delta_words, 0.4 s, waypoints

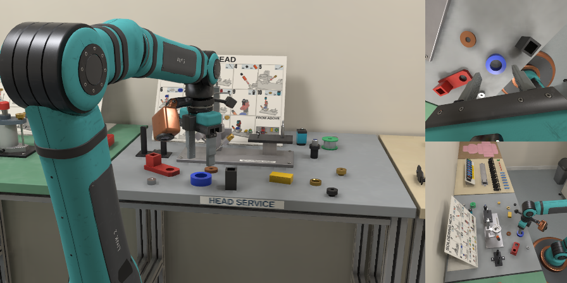R -30 399 1210, 0 100 0, 64 -1 -77, 67. Camera 468, 0 28 96, 100 0 0

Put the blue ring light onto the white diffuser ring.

R down 49
